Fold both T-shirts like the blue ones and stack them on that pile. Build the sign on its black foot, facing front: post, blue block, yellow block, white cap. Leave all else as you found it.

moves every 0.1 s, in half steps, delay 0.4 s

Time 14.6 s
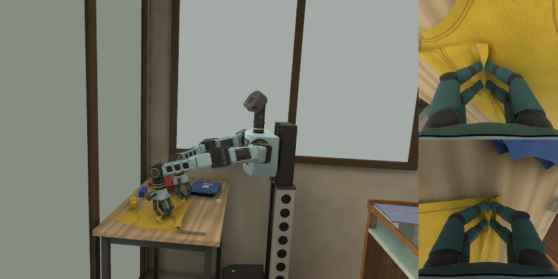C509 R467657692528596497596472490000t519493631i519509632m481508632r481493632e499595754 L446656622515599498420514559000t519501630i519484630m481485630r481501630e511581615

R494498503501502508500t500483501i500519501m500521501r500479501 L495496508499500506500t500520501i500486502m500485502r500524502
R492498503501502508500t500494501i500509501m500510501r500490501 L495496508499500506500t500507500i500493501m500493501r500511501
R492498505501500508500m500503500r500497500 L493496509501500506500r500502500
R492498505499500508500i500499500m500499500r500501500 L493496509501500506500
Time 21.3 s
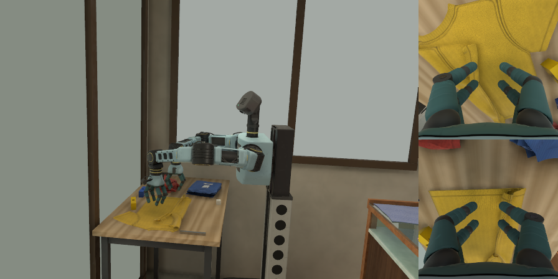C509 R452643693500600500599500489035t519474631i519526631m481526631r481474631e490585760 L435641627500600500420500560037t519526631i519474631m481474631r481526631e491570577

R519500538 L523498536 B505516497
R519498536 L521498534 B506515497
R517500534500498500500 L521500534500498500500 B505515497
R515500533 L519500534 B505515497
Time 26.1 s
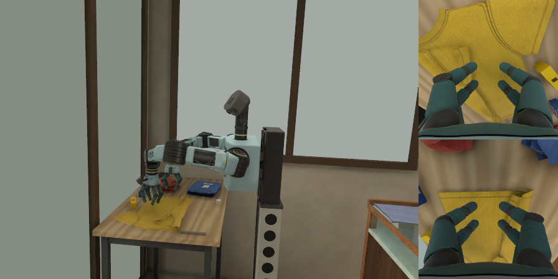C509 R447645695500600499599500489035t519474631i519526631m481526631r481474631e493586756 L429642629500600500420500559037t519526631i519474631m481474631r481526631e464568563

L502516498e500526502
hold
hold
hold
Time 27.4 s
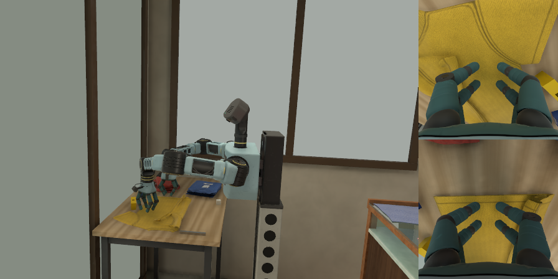C509 R439653695500600499599499489023t519480630i519519630m481519630r481481630e490595753 L420651629501600500419501559028t519522631i519478631m481478631r481522631e462579567

R437518505 L423528505i500497501m500497501
R455524504 L447530506t500501500
R476518504 L470524501
R490512501
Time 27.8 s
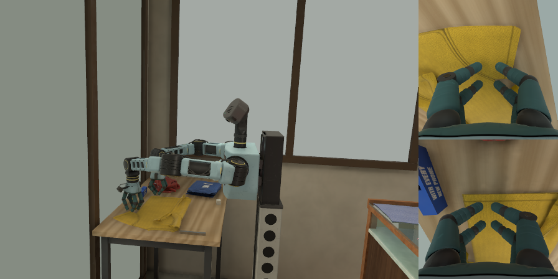C509 R424653696501600500599499490020t519480630i519517630m481517630r481483630e483595745 L403652630501600500419501559024t519520631i519481631m481481631r481519631e459585580

hold
hold
hold
hold
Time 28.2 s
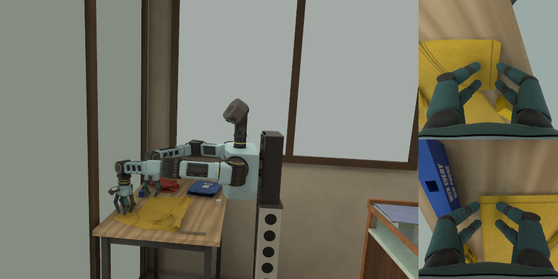C509 R418657697501600500599499490026t519479631i519521631m481521631r481479631e480596742 L396656631501600500419501559026t519521631i519479631m481479631r481521631e459590589

hold
hold
R502498498
R502498496
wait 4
R502502498 L504504496
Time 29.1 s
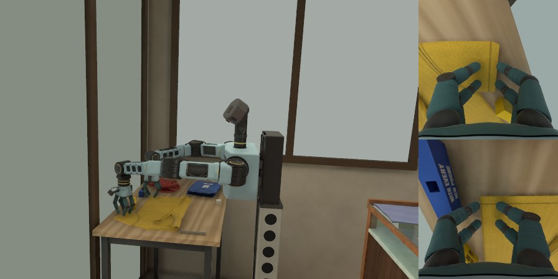C509 R418657696500600500599500490026t519479631i519521631m481521631r481479631e480596742 L395657631500600500419500559026t519521631i519479631m481479631r481521631e459590589

R502510498 L504512496
R502516498 L504518496
R502518500 L502518498
R502516500 L502516498
R502512500 L504512500
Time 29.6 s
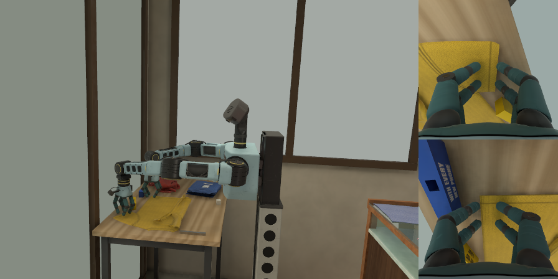C509 R418657696500600500599500490026t519479631i519521631m481521631r481479631e480596742 L395657631500600500419500559026t519521631i519479631m481479631r481521631e459590589

R502510498 L504510498
hold
R500508500i500501501 L502508500m500499500
Ri500502501m500502501 Li500498501m500498501
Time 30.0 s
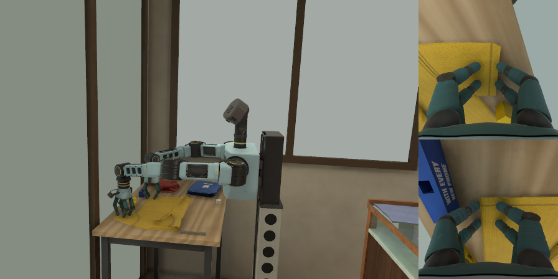C509 R418659696500600500599500490025t519479631i519521631m481520631r481479631e480597741 L395660630500600500419500559026t519521631i519480631m481480631r481521631e459591589

hold
Li500497501m500497501
hold
Rm500503501 Lt500499500
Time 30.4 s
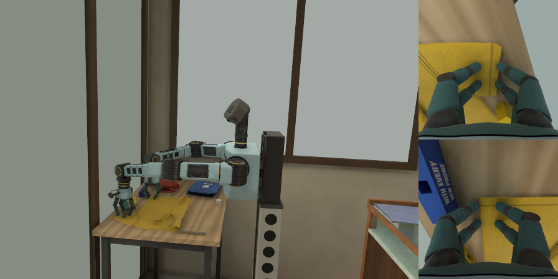C509 R418660696500600500599500490025t519479631i519520630m481520630r481479631e480597741 L395660630500600499419500559025t519521631i519480631m481480630r481521631e459592590

Ri500503502m500503502 Li500497501m500497501
R502506500t500504500i500497501m500497501r500505500 L502506500t500495500i500504501m500503501r500495500
R504506498 L504506498t500495500
R506506499t500504500i500496500m500496500r500505500 Lt500495500i500504500m500504500r500495500
R506506499t500504500i500495500m500495500r500505500 L504506498t500495500i500505500m500505500r500495500
R506504499t500504500i500495500r500505500 L504506498t500495500i500505500m500505500r500495500
Rt500504500m500496500r500505500 L506504497t500495500i500505500r500495500
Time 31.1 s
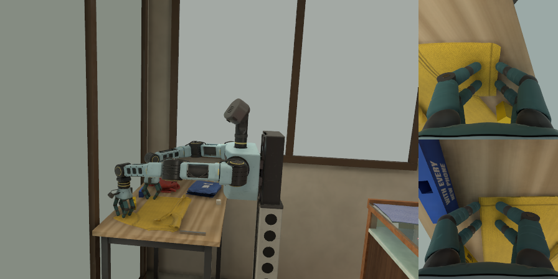C509 R419659696501600500599499490021t519481631i519519631m481519631r481482631e480597741 L396660630500600499419501559020t519517631i519482631m481481631r481518631e459592590

R506504501t500504500i500496500m500496500r500505500 L506504497t500495500i500505500m500504500r500495500
R506506501t500504500i500496500m500496500r500505500 L506504497t500495500i500505500m500504500r500495500
R508504499t500504500i500496500m500496500r500505500 L506506497t500495500i500505500m500504500r500495500
Rt500504501i500496501m500496501r500505500 L506506497t500494500i500505500m500504500r500495500
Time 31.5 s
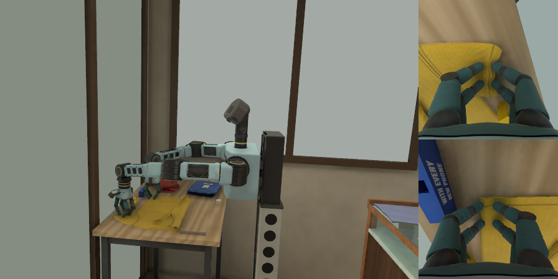C509 R420659696500600500599500490012t519486631i519514631m481514631r481487631e480597742 L396660630500600499419500559009t519512631i519486631m481486631r481512631e459591589

R506506499t500504501i500496501m500496501r500506500 L506504497t500494500i500505500m500504501r500494500
Rt500505500i500496500m500496500r500506499 Lt500498499i500501500m500505500r500494500
R502506500t500506499i500495500m500495500r500507499 Lm500506500r500493499
R502506500i500496500m500494500r500505499 Lm500507499r500496498
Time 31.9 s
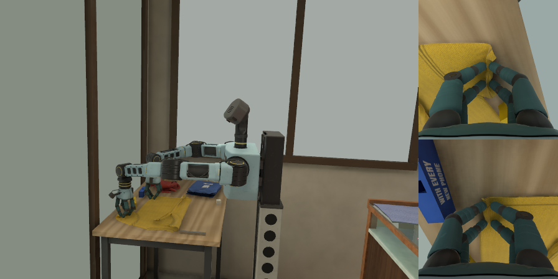C509 R420659696500600500599500490003t519491631i519510631m481511631r481492631e481597743 L397660629500600499419500559002t519508632i519489631m481489631r481508632e459591587

Rt500508497i500490496m500490496r500511495 Lt500491497i500510496m500510496r500488494
R502506500t500518490i500475486m500476486r500526484 Lt500482491i500524487m500523486r500473484
Rt500527483i500464474m500464474r500538472 Lt500475484i500536476m500534475r500462472
Rt500529481i500462471m500462471r500540468 Lt500473482i500539472m500537472r500459469
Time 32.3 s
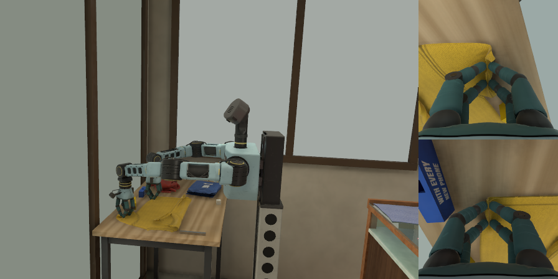C509 R421659696500600500599500490001t519492632i519509632m481509632r481493633e481597743 L397659629500600500419500559002t519507632i519489632m481491632r481508633e459590586

Rr500540469 Lr500460469
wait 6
R502502500 L504496498500496500500
R502498500500500502500 L508486497502494500500
R504494500502500504500 L516472495502490500500
R506488501501500506500 L523458494502486500500
R510482501501500508500 L531450493500482502500
R512480499501500508500 L535448491500480502500
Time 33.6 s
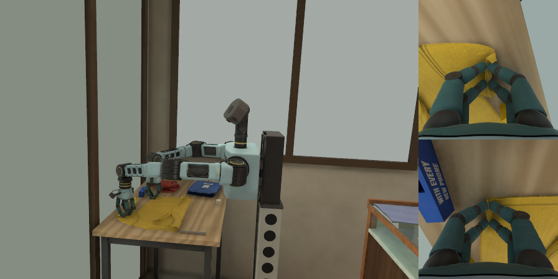C509 R421659696500600500599500490000t519492632i519508632m481509632r481493633e481597743 L397659629500600500419500558000t518506631i519490632m481492632r481507632e459590585

R514480499501500510500 L539450491502478502500
R516480499501500512500 L541452491502474502500
R518480500501500512500 L543454492502472502500
R522480498501500514500 L547458492502472504500
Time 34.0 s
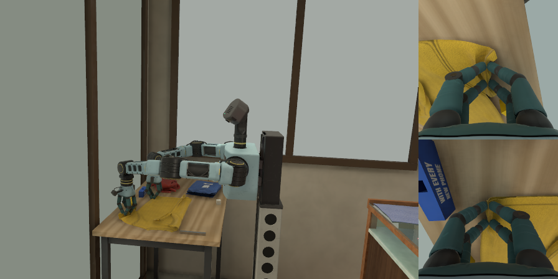C509 R421658696497600501599503490000t519492632i519508632m481509632r481493633e482596745 L400654628499600500415499552000t518505631i519490632m481492632r481507632e459585579

R524482498501500514500m500462472 L551464492502472504500
R524486498503500514500 L555470493502472504500
R524490498503500514500 L557480491502470504500
R524494498503500514500 L559488491502468504500
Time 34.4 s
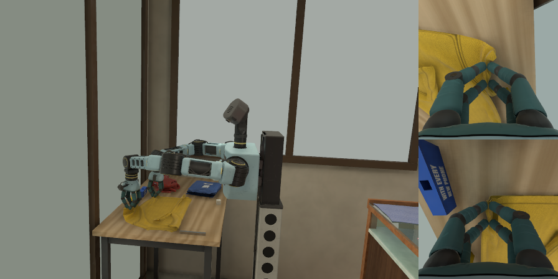C509 R423655696491600501599509490000t519492632i519508632m481509632r481493633e485595748 L406646627498600501408497540000t518505631i519490632m481492632r481507632e461579572

R524498498501500512500 L559496491504466504500
R526500498501500512500 L561500493504466502500
R524500498501500512500 L563502493504466502500
R524500498501500514500 L563504493504466502500e517484469
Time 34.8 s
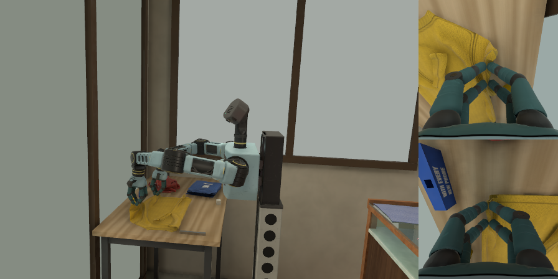C509 R427653696483599502598517490000t519492632i519508632m481509632r481493633e488594752 L414642626494600501403494525000t518505631i519490632m481492632r481507632e464575565

R522500498501500514500 L563506493504466504500
R522502498501500514500 L561506493504466504500
R522502498503500514500 L561510493504466504500
R522504498503500514500 L559516493504468502500
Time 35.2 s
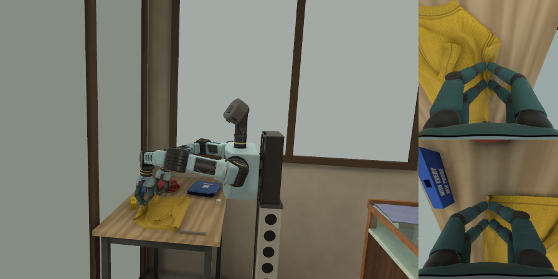C509 R430652696476597503597524490000t519492632i519508632m481509632r481493633e491595755 L423642625492600501401492507000t518505631i519490632m481492632r481507632e467573559

R520508498503500514500 L555524493504470502500
R520510496501500514500 L551530492504470502500
R518514498501500514500 L549536494504470502500
R518514498501500512500 L547538494504472502500
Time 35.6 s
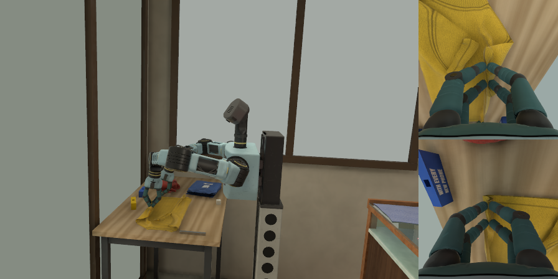C509 R433653696469595503595531490000t519492632i519508632m481509632r481493633e494595757 L432643624489599502401489489000t518505631i519490632m481492632r481507632e469571555

R516514497501500510500 L545538496504474502500
R514514497 L539536495504476500500
R512514497502500504500 L532532497504480500500
R510512499 L524524496502484500500
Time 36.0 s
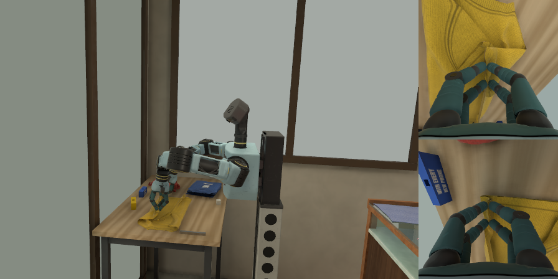C509 R436655696462592504592538490000t519492632i519508632m481509632r481493633e497596758 L440648624487599502404488473000t518505631i519490632m481492631r481507632e470572553

R506508499500500502500 L516516497
R504502500500500502500
R502500500
hold
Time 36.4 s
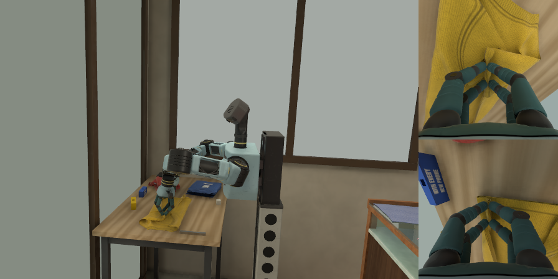C509 R438657695459591504590542491000t519492632i519508632m481509632r481493633e498597759 L446653623486599502409488461000t518505631i519490632m481492631r481507632e470573552

hold
R504498498500500498500t500528482i500463472r500539469 L504498500500500498500t501474483i500538473m500536473r500461470
R506498499500500496500t500519488i500473482m500473482r500529480 L506496501t501483489i500528482m500526482r500471480
R508496499499500494500t500500496i500495495m500495495r500505494 L508496501500500496500t501502497i500506495m500504495r500495494
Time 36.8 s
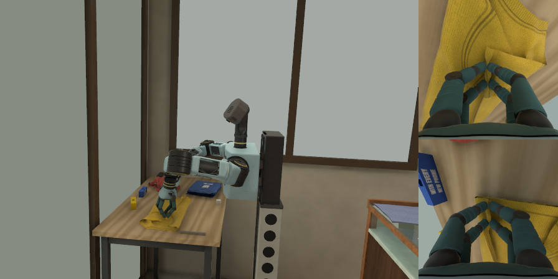C509 R438657695458591504590542491000t519492632i519508632m481509632r481493633e498598759 L447655623486599501410488459000t518505631i519490632m481492631r481507632e470574552

R508496499499500492500t500486499i500513499m500512499r500486498 L508496501t501516499i500489499m500487499r500513498
R508496497499500492500t500484500i500516500m500515500r500483499 L508496501500500496500t501518500i500485500m500485500r500517499
R508496497499500492500t500485501i500517501m500517501r500482500 L510496503t500516501m500483501r500518500
R510496497499500492500t500494501i500508501m500508501r500491501 L510494503500500496500t500506501i500492501m500492501r500509501
R510496499499500492500t500499500m500502500r500497500 L510496503i500498501m500498501r500502501
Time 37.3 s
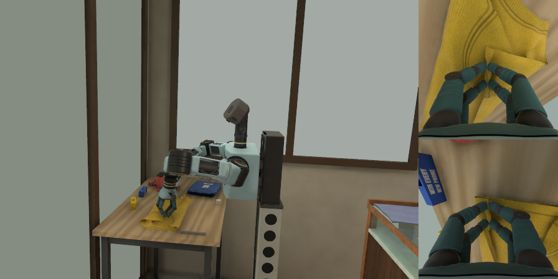C509 R439657695460591504591540491001t519491630i519508630m481509630r481493631e498597759 L447654623487599502410489459001t518508630i519491630m481491630r481508631e470574552

R514498499499500488500t500501500 L512496503498500496500t500499500e497492508
R518498498499500486500i500499500r500501500 L516496505498500496500t500499500m500501500r500499500
R526498496498500480500t500501500 L521496508499500494500
R530496497498500476500 L525496508499500492500
